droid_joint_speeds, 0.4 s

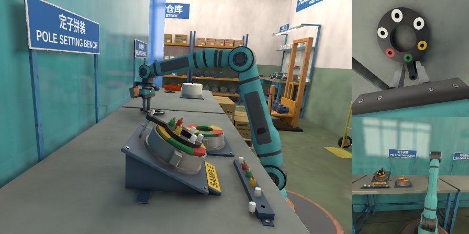R joints 4 16 89 0 75 2, 812 -53 25, 0 1 -100, 11 99 1, 29. Base. Camera 139 1194 321, 35 -91 -23, -93 -37 6

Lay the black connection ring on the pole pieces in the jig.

[0.00, 0.00, 0.01, 0.00, -0.02, 0.00, 0.73, 0.000, 0.000, 0.000]
